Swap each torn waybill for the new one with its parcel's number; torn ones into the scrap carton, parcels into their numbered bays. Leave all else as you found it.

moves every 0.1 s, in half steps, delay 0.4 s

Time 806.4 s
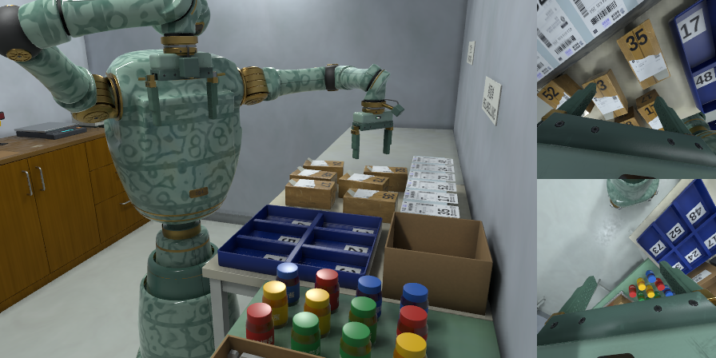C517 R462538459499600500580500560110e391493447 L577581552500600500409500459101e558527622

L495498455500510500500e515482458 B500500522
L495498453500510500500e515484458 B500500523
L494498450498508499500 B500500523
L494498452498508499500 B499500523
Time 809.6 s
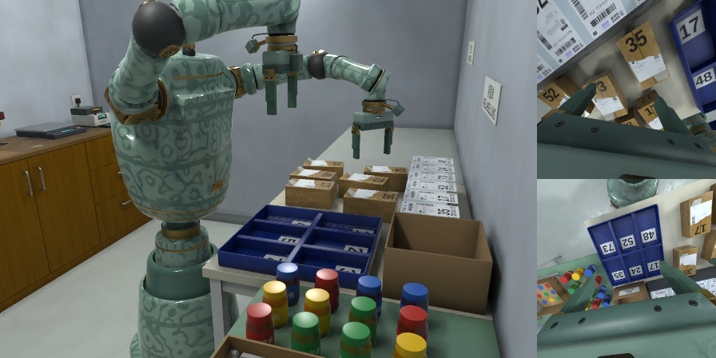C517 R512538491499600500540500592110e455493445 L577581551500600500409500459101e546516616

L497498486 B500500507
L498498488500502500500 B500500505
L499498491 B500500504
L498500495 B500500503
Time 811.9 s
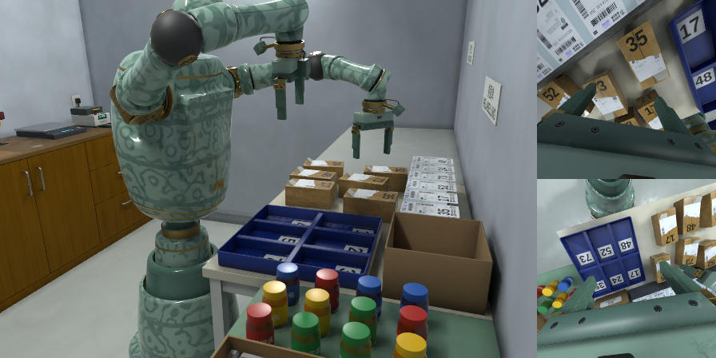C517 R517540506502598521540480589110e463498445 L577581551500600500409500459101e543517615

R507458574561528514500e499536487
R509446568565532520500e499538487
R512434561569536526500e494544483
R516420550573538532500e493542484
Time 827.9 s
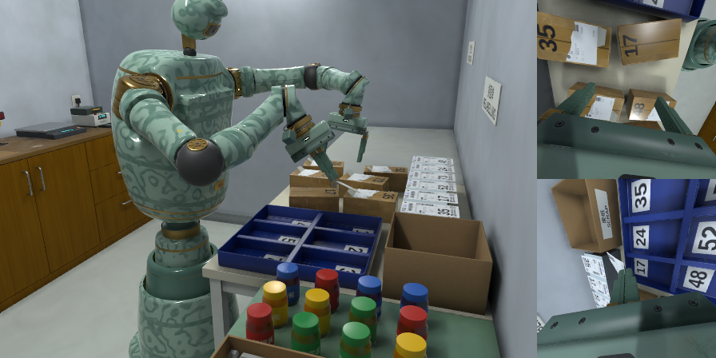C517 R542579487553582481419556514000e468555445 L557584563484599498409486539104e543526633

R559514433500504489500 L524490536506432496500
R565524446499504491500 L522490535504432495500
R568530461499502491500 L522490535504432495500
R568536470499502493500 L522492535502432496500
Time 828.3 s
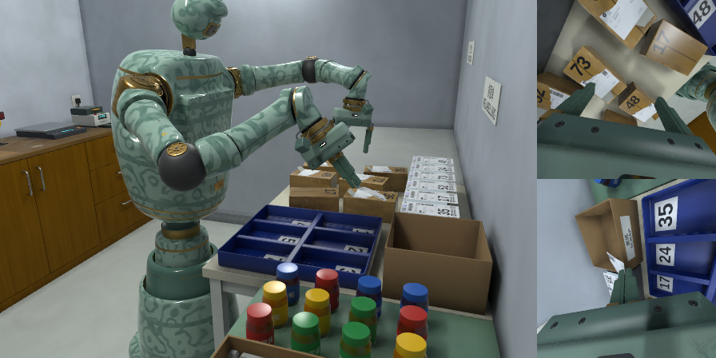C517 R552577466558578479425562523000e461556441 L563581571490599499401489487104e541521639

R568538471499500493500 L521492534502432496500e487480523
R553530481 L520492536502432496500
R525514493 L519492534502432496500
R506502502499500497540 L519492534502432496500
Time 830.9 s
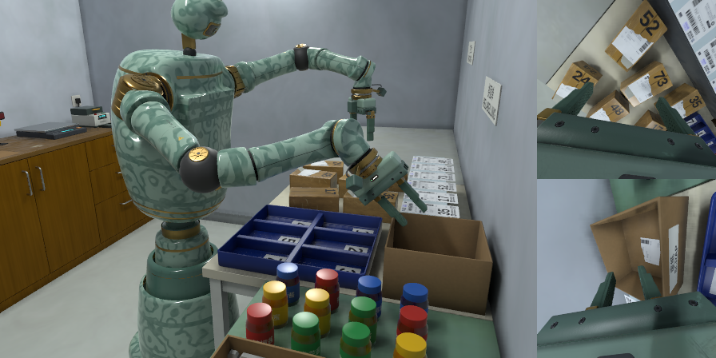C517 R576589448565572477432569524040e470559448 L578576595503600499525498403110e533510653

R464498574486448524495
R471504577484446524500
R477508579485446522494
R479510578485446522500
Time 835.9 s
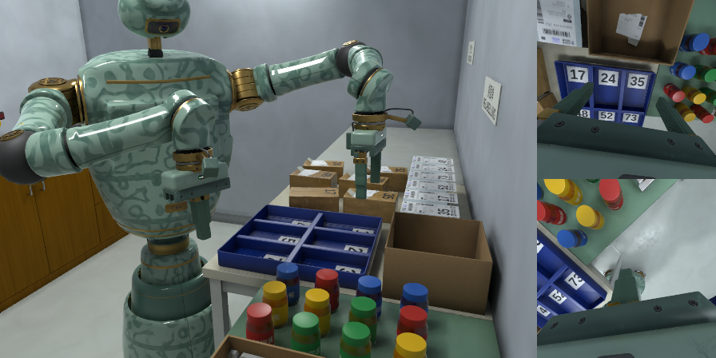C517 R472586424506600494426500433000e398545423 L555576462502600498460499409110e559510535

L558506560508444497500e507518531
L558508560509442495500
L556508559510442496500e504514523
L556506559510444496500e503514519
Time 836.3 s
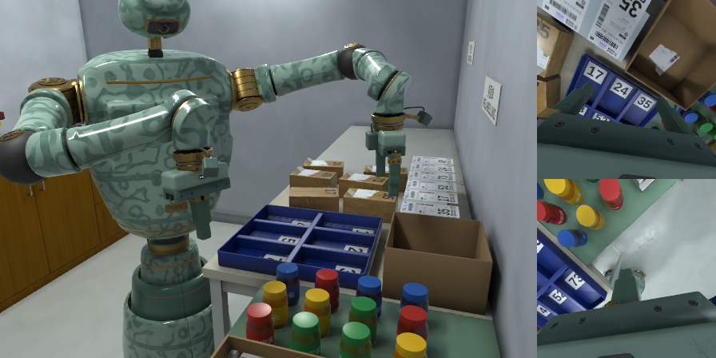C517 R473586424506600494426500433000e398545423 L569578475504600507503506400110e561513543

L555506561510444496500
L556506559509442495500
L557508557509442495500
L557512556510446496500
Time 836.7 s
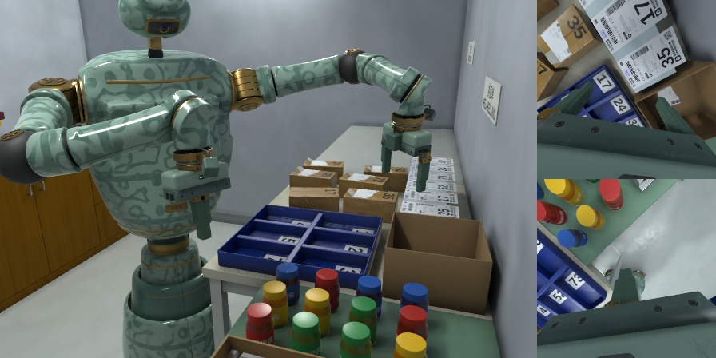C517 R473586424506600494426500433000e398545423 L581580488502599515545512412110e562516549

L556522542509456495500
L553532528506466496500
L544538509503482497500
L533536494501496498500
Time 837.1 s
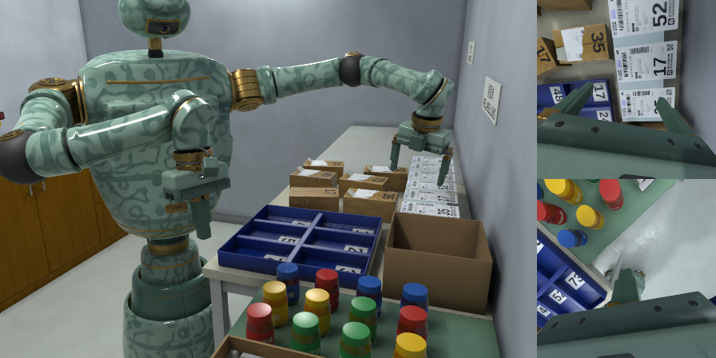C517 R473586424506600494426500433000e398545423 L594582500497598522579515441110e562518552

L519524490
L509512495
L503504499
hold
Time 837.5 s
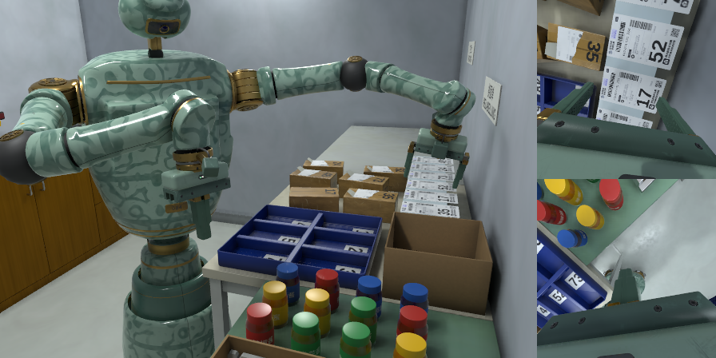C517 R473586424506600494426500433000e398545423 L606588507493596525592516465110e563521546

hold
L504506500501502503500e501518487
L509512499502502505500
L505512498502500505500
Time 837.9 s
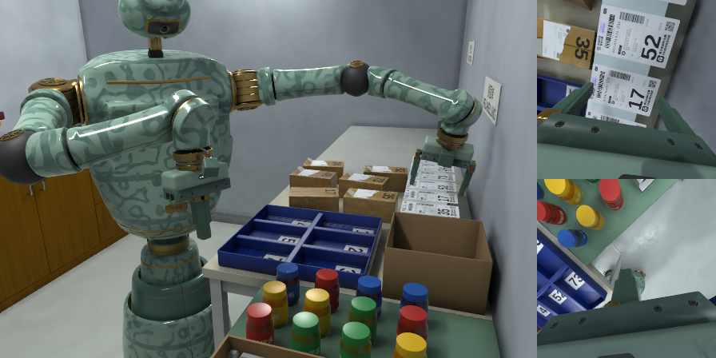C517 R473586424506600494426500433000e398545423 L609592506493597525592516465110e563523542

hold
hold
hold
hold
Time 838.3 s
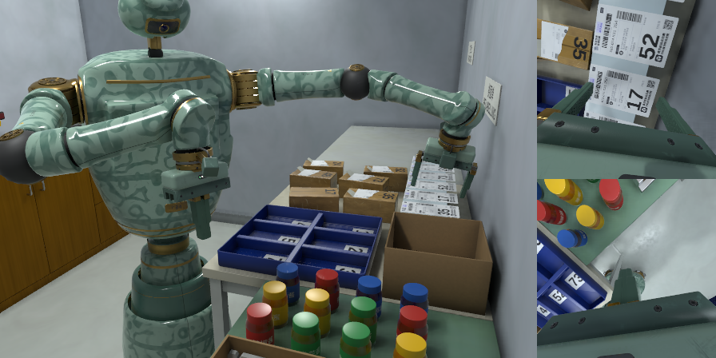C517 R473586424506600494426500433000e398545423 L610594505491596526591518464110e562526539

hold
L498500504499500502500
L496504505500500504500
L494512504502500505500
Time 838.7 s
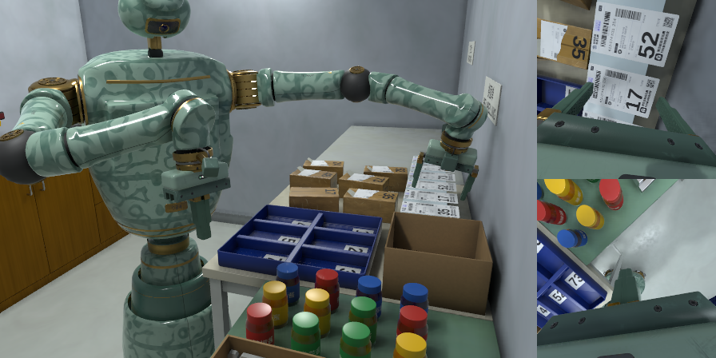C517 R473586424506600494426500433000e398545423 L610594505490596526591519464110e562527538

L493518501504500506500
L492520503502500505500
L491518505502500505500
L494510504
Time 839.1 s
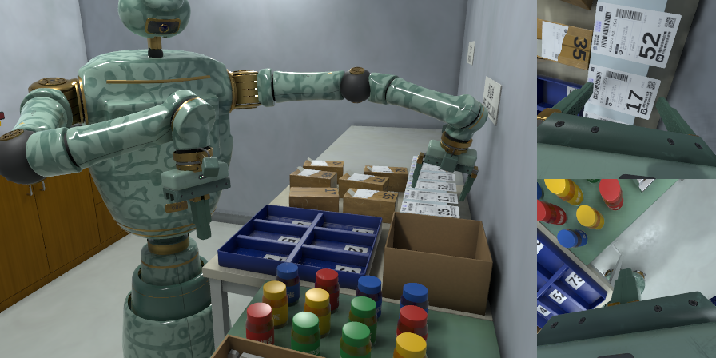C517 R473586424506600494426500433000e398545423 L609595505488596527591521464110e562527537

hold
hold
L499498502
hold
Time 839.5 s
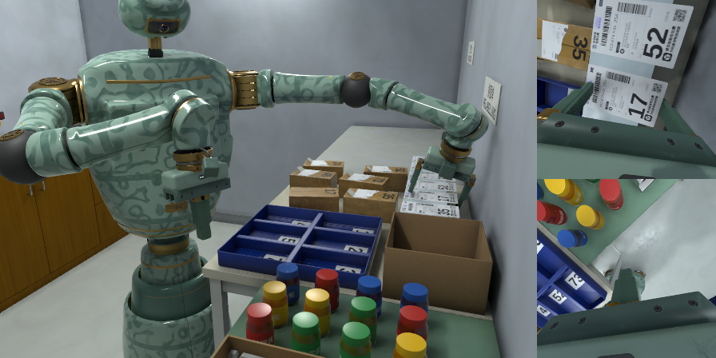C517 R473586424506600494426500433000e398545423 L608599506484594529590526465110e562530535

hold
hold
L499490502
L497478501
L496474500
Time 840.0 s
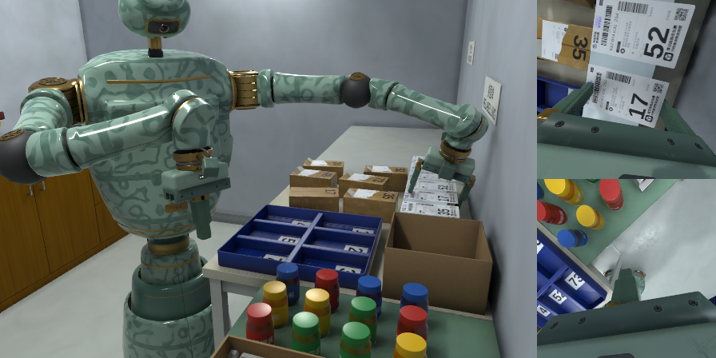C517 R473586424506600494426500433000e398545423 L608599506484594529590526465110e562531535

L495474502
L494474504
L492476503
L495486502
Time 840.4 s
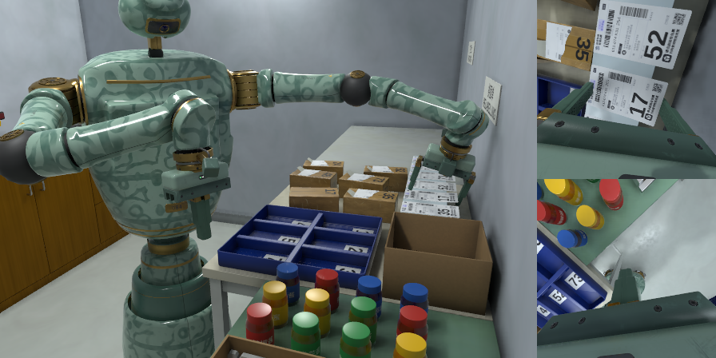C517 R473586424506600494426500433000e398545423 L608597506484595529590526465110e562529536

hold
hold
hold
L490490503498500499500
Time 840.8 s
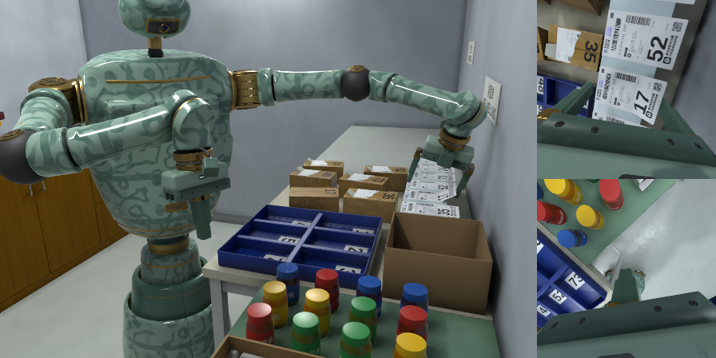C517 R473586424506600494426500433000e398545423 L607592507484595529590525465110e562526539

L483482506497500497500
L479484509497500492500e504490554
L478488511497500490500e504500554
L479494509497500490500e500496548
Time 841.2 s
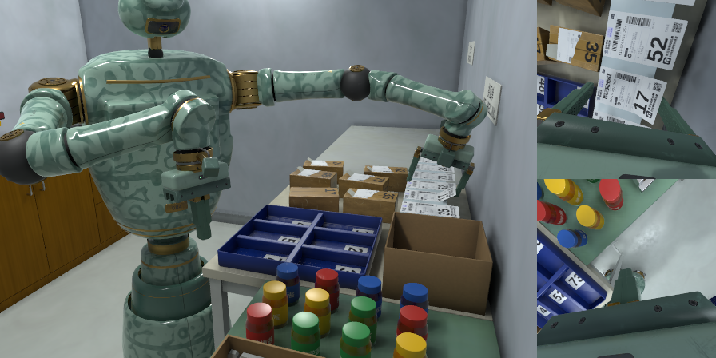C517 R473586424506600494426500433000e398545423 L606591507484595529590526465110e562526539

L483498506495500491489e499494540
L497500501496500494500e500498515
L513502494499500497478e503506488
L521504491e500504478
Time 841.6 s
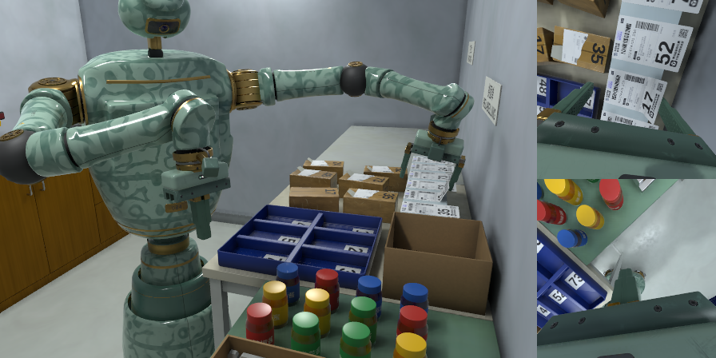C517 R473586424506600494426500433000e398545423 L601588509491596526592518464110e563524552

L521504491501500498478
L519502495499500497500
L519502495499500497478
L523502492
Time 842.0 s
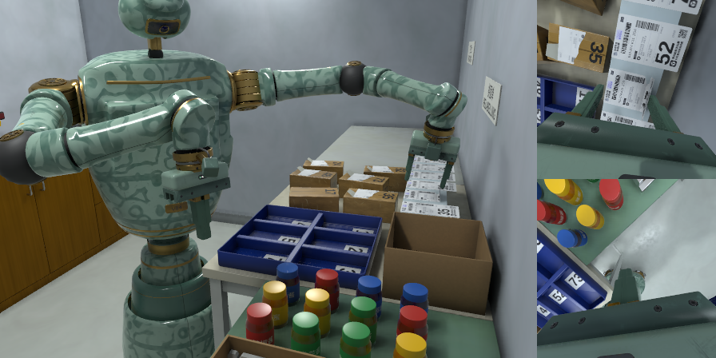C517 R473586424506600494426500433000e398545423 L603589508494597525592515464077e563524553

L521502491499502497478
L520502493
L520500493499500497500
hold
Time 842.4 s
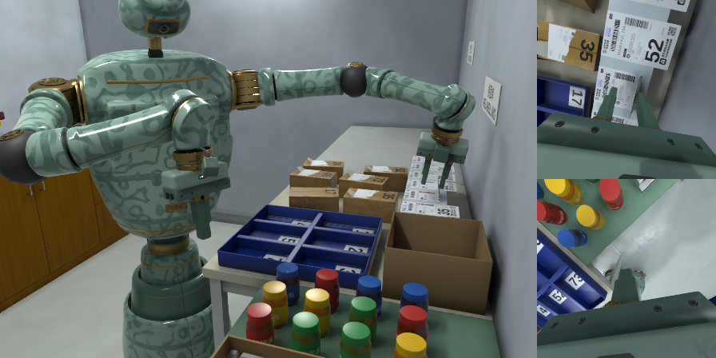C517 R473586424506600494426500433000e398545423 L607590506495597524592514464033e563524548

L503500499
hold
L499498502500500500489
hold
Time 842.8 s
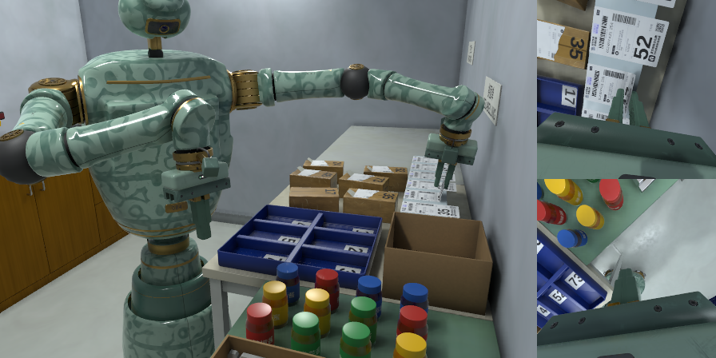C517 R473586424506600494426500433000e398545423 L612590505496597524592512463011e563526542

hold
hold
hold
hold
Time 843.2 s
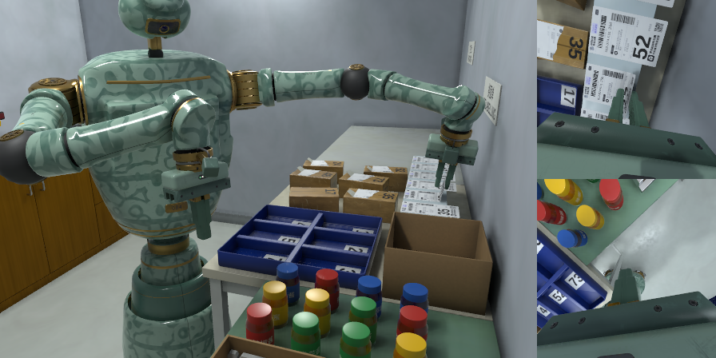C517 R473586424506600494426500433000e398545423 L612590505496597524592512463000e563526542

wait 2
L492478503
L485456505
L477448510
L474448511
L477444508
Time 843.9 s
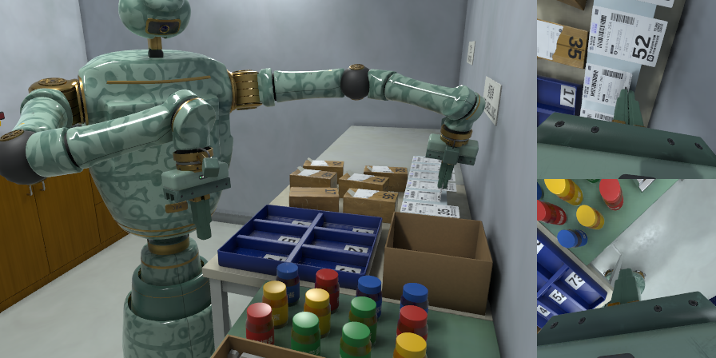C517 R473586424506600494426500433000e398545423 L612590505497597524592512464000e563526542

L483434506
L476424501499508502500
L465424495497518503500
L453450483494536504500
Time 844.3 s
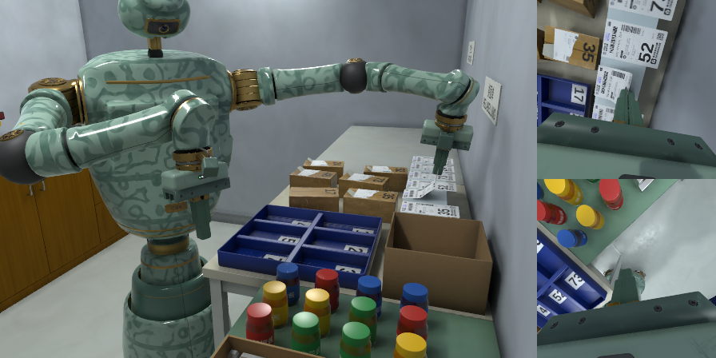C517 R472586424506600494426500433000e398545423 L608580506497597524592512463000e563521548

L440478471491552505500
L434492467490560504500
L432494466490562504500
L430496465490562504500
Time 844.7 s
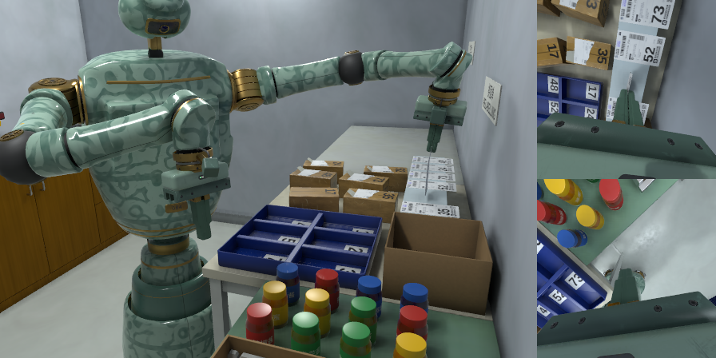C517 R473586424506600494426500433000e398545423 L603565506498597522590512457000e562516553

L430498465489562506500
L430498465489562506500
L430496465490562504500
L428498464492564503500
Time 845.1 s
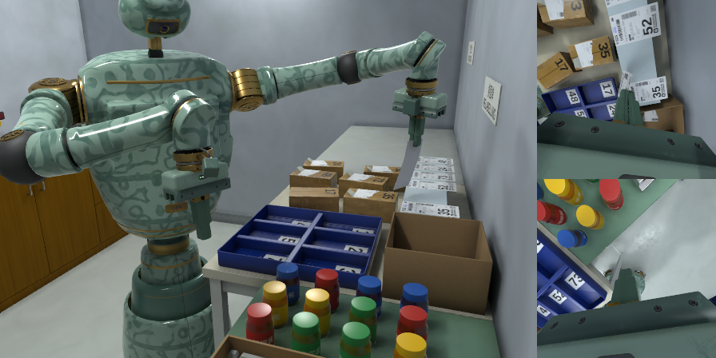C517 R473586424506600494426500433000e398545423 L589561500504599515563509423000e562517559

L426498464493564501500
L426500464496562498500
L428500464497562497500
L428502464498562495500
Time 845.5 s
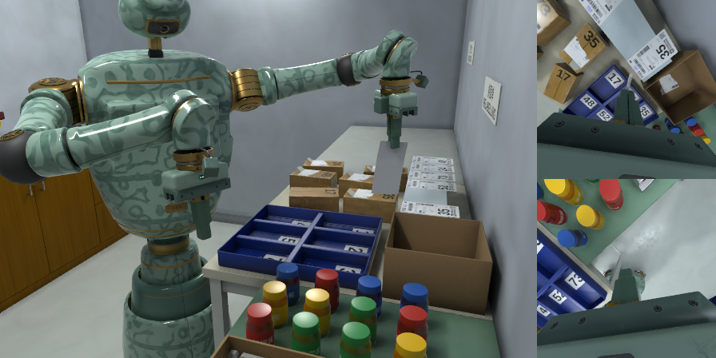C517 R473586424506600494426500433000e398545423 L574561492506600505521504402000e562518561

L426502464499562491500
L426502464500562489500
L426504464500562489500e497486455
L428504464501560487500
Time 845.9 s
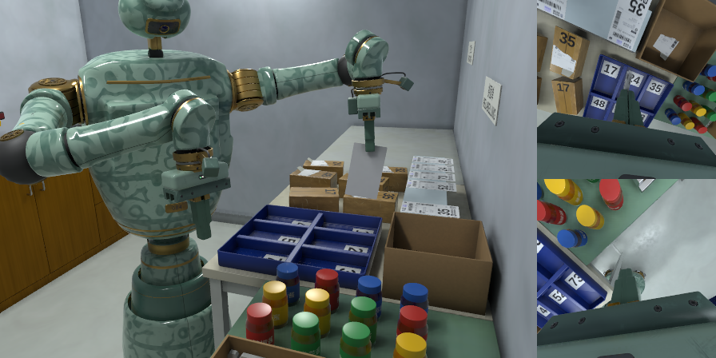C517 R473586424506600494426500433000e398545423 L558561485508600499473501404000e562518557

L430502465501560487500
L430504465499560487500
L434506467498560484500
L435506469498560484500
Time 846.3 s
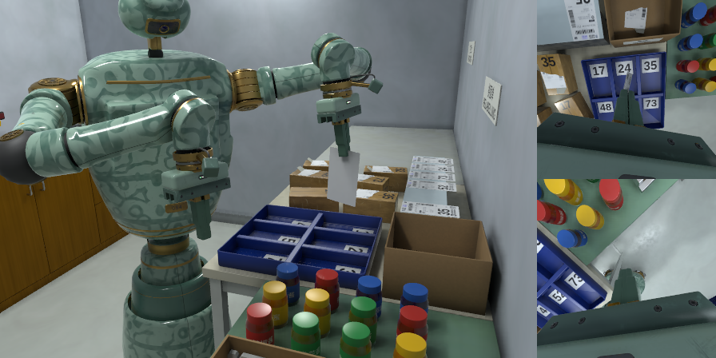C517 R473586424506600494426500433000e398545423 L542562477514599493432505427000e562516547

L437506470497560481500
L441508470495558481500
L443508470496558479500
L444510473494558478500
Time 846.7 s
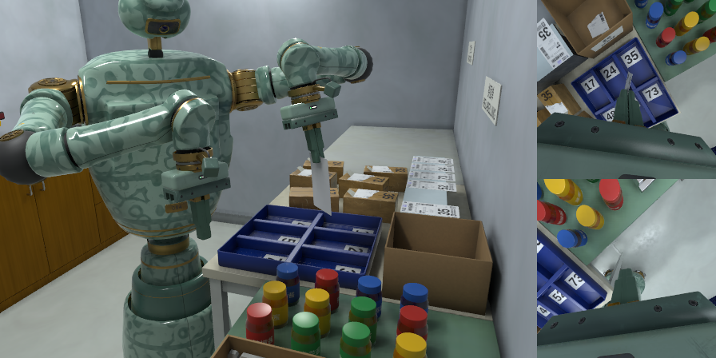C517 R473586424506600494426500433000e398545423 L527563469520597485407514465000e560514535

L444510473492556477500e486524455
L444508473492556477500e482530454
L441510474494558478500
L441510474494558478500
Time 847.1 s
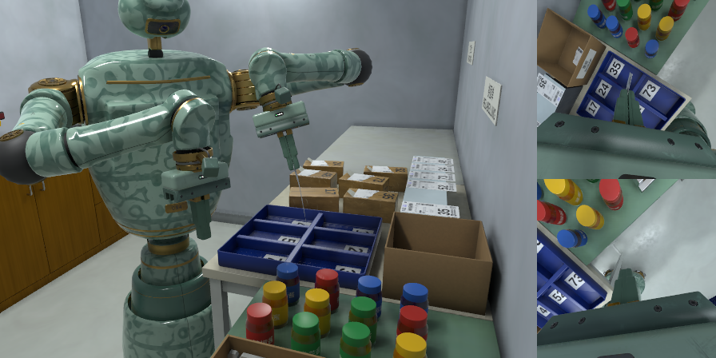C517 R473586424506600494426500433000e398545423 L514565463525593472404528508000e557515523

L441510474494554478500
L450508475495536485500
L458508481496516494500
L474504489
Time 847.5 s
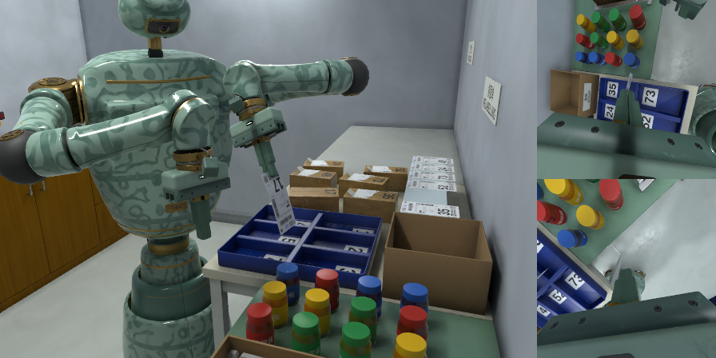C517 R473586424506600494426500433000e398545423 L501567456525586456423545545000e553521513

L489502495500502500500
L496500498
hold
hold
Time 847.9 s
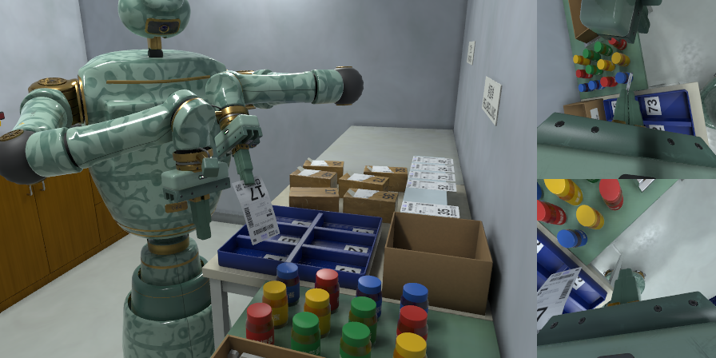C517 R473586424506600494426500433000e398545423 L490569451521582447444554562000e547525504

B500501503
B499502511
B497504522
B495507534
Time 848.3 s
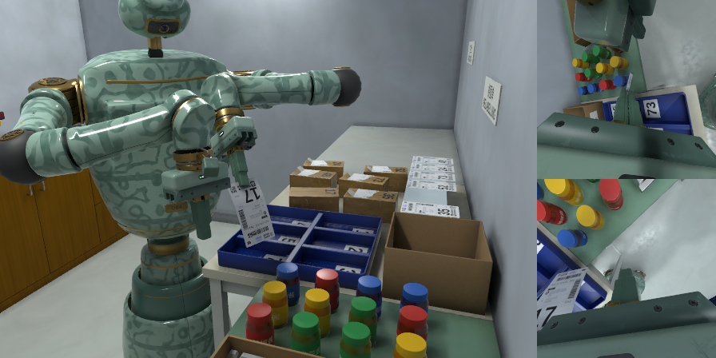C517 R473586424506600494426500433000e398545423 L489570450520582447444554563000e546525503

L500498504 B493510545
B492511555
B491512563
B490514569
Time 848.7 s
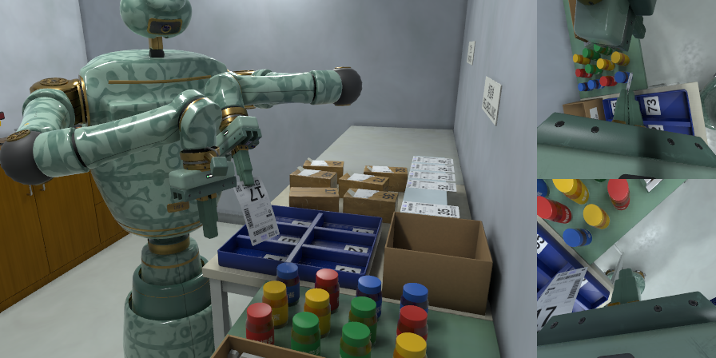C517 R479586428506600494429500429000e407545424 L493570455523582448441554560000e549525513

B489515573
B488515576
B488515577
B489515575
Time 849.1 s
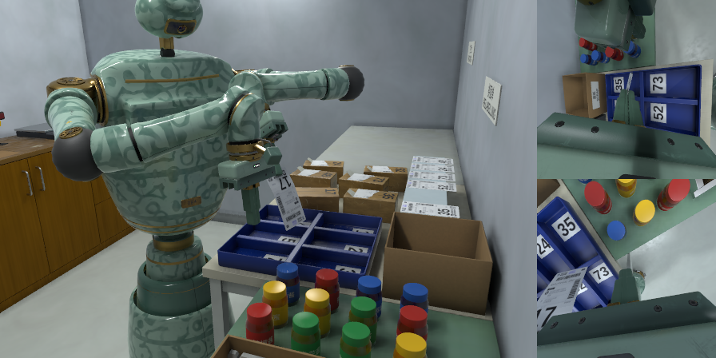C517 R497586442507600495440500420000e425545427 L508570471530582452433554551000e554525534

B490515572
B490514567
B491512560
B492510552
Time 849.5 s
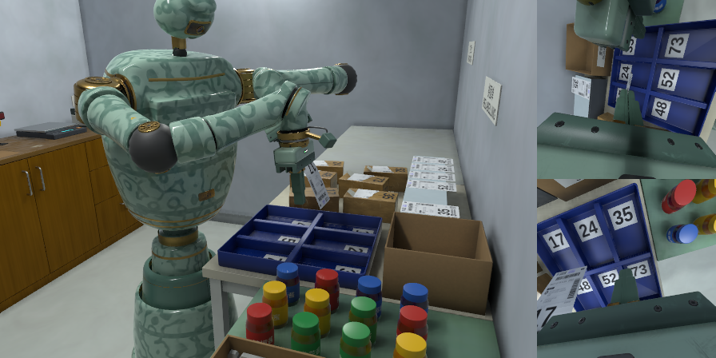C517 R522586470508600497460500408000e454545438 L525570501540582460423554534000e556525572

B494508542
B496507531
B498504520
hold
